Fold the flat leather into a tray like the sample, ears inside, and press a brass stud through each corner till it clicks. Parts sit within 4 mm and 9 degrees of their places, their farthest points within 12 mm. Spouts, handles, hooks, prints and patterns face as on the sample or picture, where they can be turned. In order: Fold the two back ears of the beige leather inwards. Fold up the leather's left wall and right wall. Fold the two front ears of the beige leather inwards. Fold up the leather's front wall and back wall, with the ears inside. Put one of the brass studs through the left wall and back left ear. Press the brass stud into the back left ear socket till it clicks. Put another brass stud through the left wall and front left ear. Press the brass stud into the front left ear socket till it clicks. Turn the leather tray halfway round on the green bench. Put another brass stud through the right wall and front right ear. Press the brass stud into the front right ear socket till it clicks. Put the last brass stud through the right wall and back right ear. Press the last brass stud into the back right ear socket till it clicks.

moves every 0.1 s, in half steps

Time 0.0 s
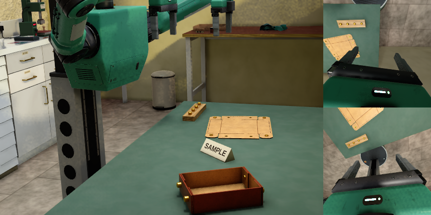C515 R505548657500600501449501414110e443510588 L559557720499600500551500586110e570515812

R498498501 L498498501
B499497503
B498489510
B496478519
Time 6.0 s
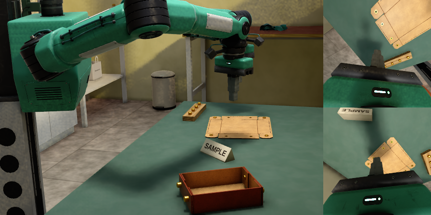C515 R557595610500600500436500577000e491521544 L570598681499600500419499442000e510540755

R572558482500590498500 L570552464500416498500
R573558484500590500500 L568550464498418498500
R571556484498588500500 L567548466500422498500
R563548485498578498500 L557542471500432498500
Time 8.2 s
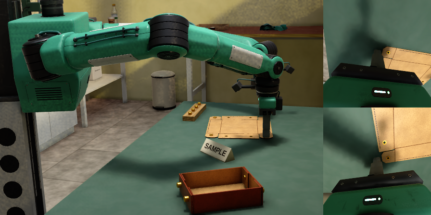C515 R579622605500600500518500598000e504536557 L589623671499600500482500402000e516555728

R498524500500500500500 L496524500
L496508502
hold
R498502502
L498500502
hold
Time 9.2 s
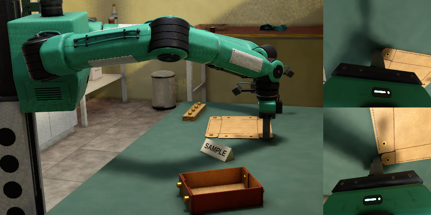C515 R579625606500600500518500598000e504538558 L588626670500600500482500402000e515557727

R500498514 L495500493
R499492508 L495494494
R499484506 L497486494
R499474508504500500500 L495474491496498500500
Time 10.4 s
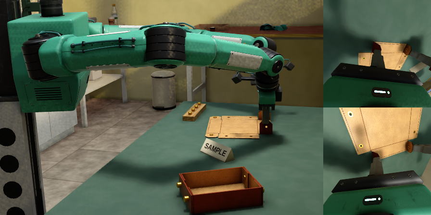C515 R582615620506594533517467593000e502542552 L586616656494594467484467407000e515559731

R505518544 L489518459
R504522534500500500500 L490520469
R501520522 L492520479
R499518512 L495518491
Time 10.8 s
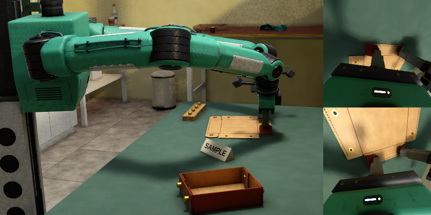C515 R583621627506594534516466592000e505543557 L585622648494594466484466407000e515562726

R499514506 L495514494
R498508504 L496508498
L496502500
hold
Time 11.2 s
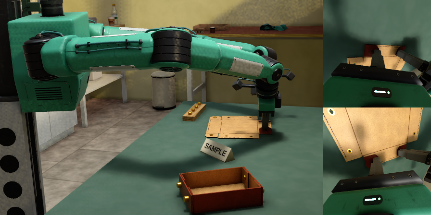C515 R583622628506594534517466592000e505545558 L585623648494594466484466407000e515563725

hold
hold
R494482487494500501500 L500482518504500500500
R490466469490500501500 L504466534510500499500
R489452455482500502500 L505452548518500496500
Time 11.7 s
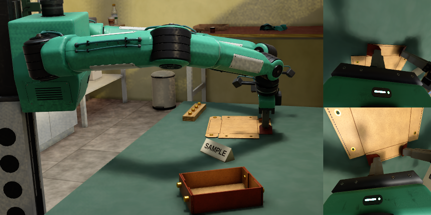C515 R583620626506595532517468593000e504542557 L585621650494595468484468407000e515560727

R484454449474500505500 L502452550526500495500
R476460450470500505500 L496456557530500495500
R461474456470500505500 L481472559528500495500
R435494461476500505500 L453492564524500497500
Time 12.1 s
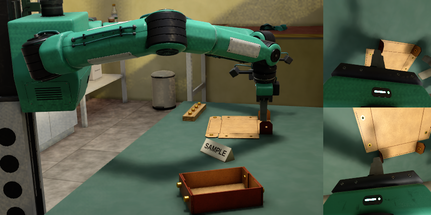C515 R579612616503599515518485597000e502532555 L585613661498599486483486402000e515552731

R411512464482500504500 L429512566518500498500e491482580
R406528467486500504500 L421528563512500499500
R416538473488500501500e481492472 L430540552510500499500
R448548488e497506490 L457548531
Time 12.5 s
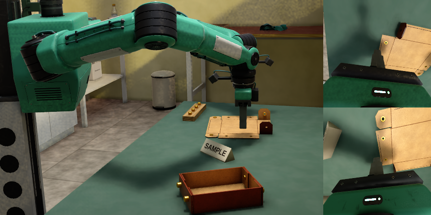C515 R560617608501600501518499598000e496528547 L570617675500600499483499401000e513549748

R480550498e508520503 L483550510
R496542500e513524511 L496542500
R500524502 L498526498
R498506502 L496508500
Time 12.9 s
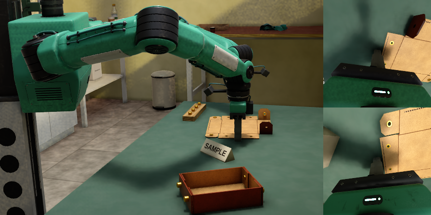C515 R558625607500600500518500598000e497531547 L568626676500600500483500401000e513553749

hold
hold
hold
R501500510 L496500496
R504500516500498502500 L495500493
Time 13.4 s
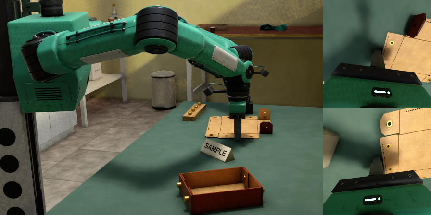C515 R558625607501600500518500598000e497531548 L568626676500600500483500401000e513553749

R504500518 L495500491
R501498510 L497498494
R499492506 L497492494
R498482504 L498484496
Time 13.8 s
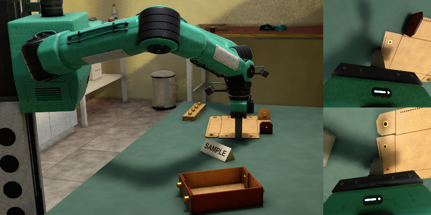C515 R559625609500600500517500599000e498531549 L568626675499600500483500401000e513553748

R499472508504500498500 L497474492496500500500
R500466514510500497500 L496466486492500501500
R501466524522500496500 L494464479480502502500
R502468534532500494500 L492468469466502504500
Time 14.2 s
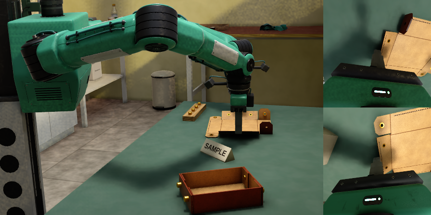C515 R559620611501600504517496598000e496530546 L567621673499600497483497401000e512551750

R505474544540500493500 L491476459460500507500
R506480552540500493500 L490482451460500507500
R506492552530500497500 L490490449470500505500
R506500552518500498500 L491496453482500502500
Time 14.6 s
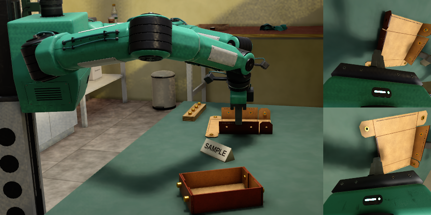C515 R560615620505595530517469594000e493535541 L566616663495595470484469406000e511557754

R505506546 L491502457492500501500
R502510538 L492506467
R501510528 L493508475
R500508518 L494508485
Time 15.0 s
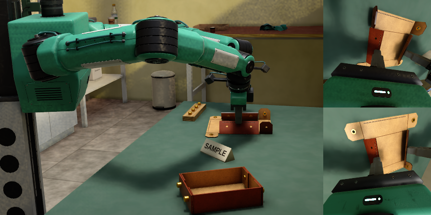C515 R562617628506594534516466593000e497537545 L565617656494594467484466407000e512559749

L495504493
R498500504
hold
hold
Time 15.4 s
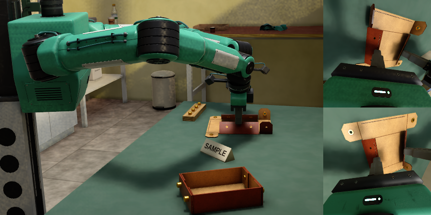C515 R562618629506594534516466593000e497537546 L564618655494594467484466407000e513559748

R496490484494500501500e500486504 L502490518506500499500
R494482466484500502500 L504480536514500498500
R491472455476500503500 L505470548524500495500
R485470453470500505500 L502466550530500495500
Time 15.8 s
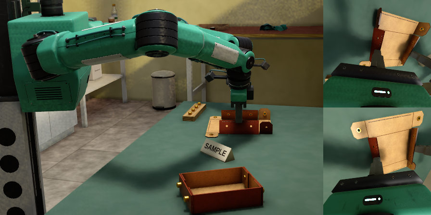C515 R561615625505596527517473595000e496532546 L565616659495596473484473405000e513554749

R469474459470500505500 L486474550530500495500
R450486464474500505500 L464486552526500495500
R424502470480500502500 L440504555520500496500
R411516476486500502500 L426516553514500498500
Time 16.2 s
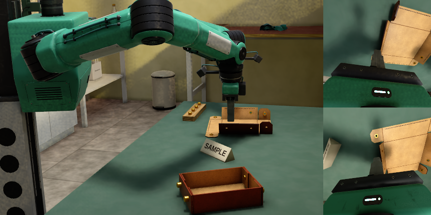C515 R551612615502600507518493598000e493525545 L559612671499600494483494402000e511547754

R415534482488500503500 L427534547510500499500
R434546487490500503500 L444546535508500499500
R463550494e505536491 L468550520e499514512
R488542499e509542495 L489542505
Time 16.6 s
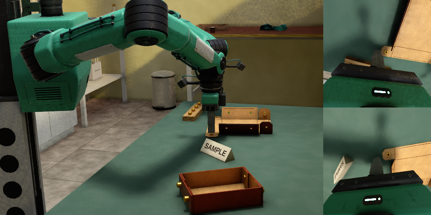C515 R538621613500600500518500598000e491526541 L547621679500600500483500401000e508549762

R498532500 L496530498
R498520500 L496520498
hold
hold
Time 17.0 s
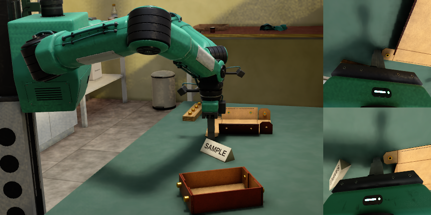C515 R538625612500600500518500598000e492530541 L547626679500600500483500401000e509550762

hold
L500500500
hold
L500502500
hold
R498502502
hold
L500504500
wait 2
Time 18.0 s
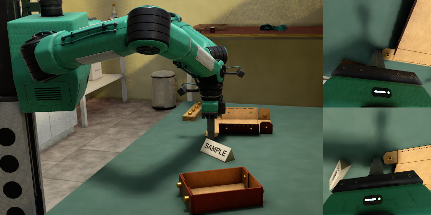C515 R538625612500600500518500598000e492530541 L547626679500600500483500401000e509551761

R499500510 L500502496
R502500518 L499500494500502500500
R502500518 L499500492
R501498512 L497498492
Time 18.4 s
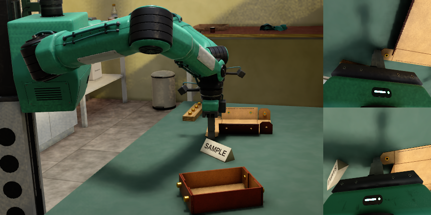C515 R538625615500600500518500598000e494530543 L547626678499600500482500402000e509551760

R499492506 L497492494500500498500
R498484504 L498484496
R499474508504500500500 L497474492496500500500
R500470514510500497500 L495468489490500501500
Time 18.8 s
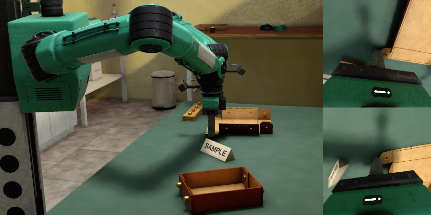C515 R538623615500600500518500598000e493529543 L547623677499600500482500402000e509550760

R501468524522500496500 L494468479478500503500
R504470532534500494500 L493470471468500506500
R505476542540500493500 L491478461460500507500
R506484550540500493500 L491486453460500507500
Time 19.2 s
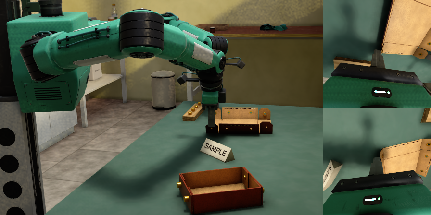C515 R539616621505597523517476596000e489532536 L546616671496597477483477404000e507552766

R506494554530500495500e501524494 L488496449470502505500
R506504554516500498500e518512516 L488504449482502504500
R506512550508498499500e527512529 L489512453
R505518544e530512535 L489518457
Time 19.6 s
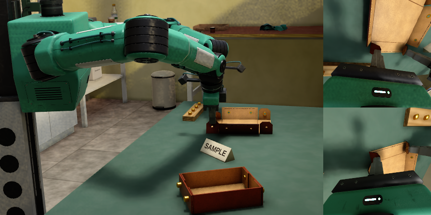C515 R541617631506594533516466593000e491535537 L544617662494594466483466408000e508557764

R504520534 L492520469
R501520522 L494520481
R499518512 L495518491
R499514506 L495516494
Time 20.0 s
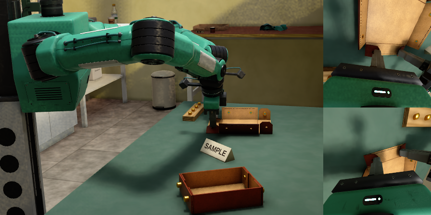C515 R542622636506594534516465592000e494537541 L543622657494594466483466408000e509559760

R498510502
L498502500
hold
hold
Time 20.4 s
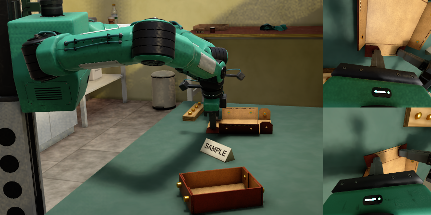C515 R542623636506594534516465592000e495538542 L543623656494594466483466408000e509560760

R496482486494500501500 L502484514504500500500
R492464469488500501500 L504466532510500499500
R490444449474500505500 L508448549522498496500
R495438440465506508500 L506442556532494494500
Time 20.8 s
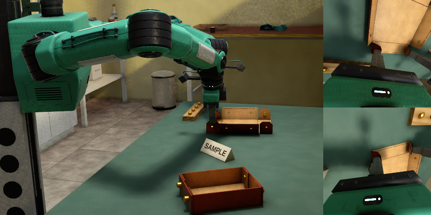C515 R541615628504597522517478596000e493532540 L545615664496597477483476404000e509554761

R528452463469530510500 L500452534532472498500
R563472491479558508500 L489468507524448501500
R592488514489576507500e545482579 L479484478514426502500e512464460
R601492525493584507500 L474492465508412503500e511470456
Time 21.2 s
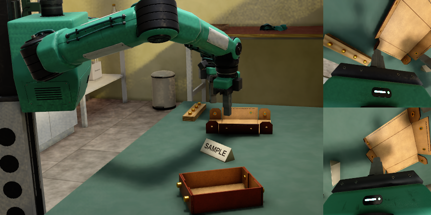C515 R552610626503600509551491586000e497525551 L543610665500600491516491402000e510544756

R604494528494586505500 L471494457506408503500
R602494529494586505500 L469494457504408504500
R604494528494586505500 L469494455504406504500
R604496528494586503500 L471496457504406504500
